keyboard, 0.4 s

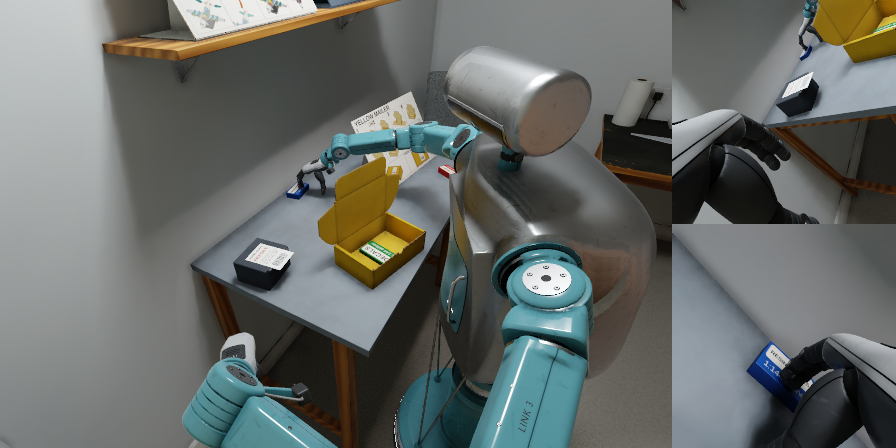R -129 702 1178, -9 100 4, -91 -10 40, 78, tips 15 0 124, 21 94 125, 4 93 126. L -173 562 332, -6 98 16, 32 17 -93, 62, tips 15 -8 125, 21 -86 125, 4 -85 125. Base. Camera 734, -3 60 80, 100 5 0

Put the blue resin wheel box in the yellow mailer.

R> a24 r16 w12 middle 0 4 -1 L> x1
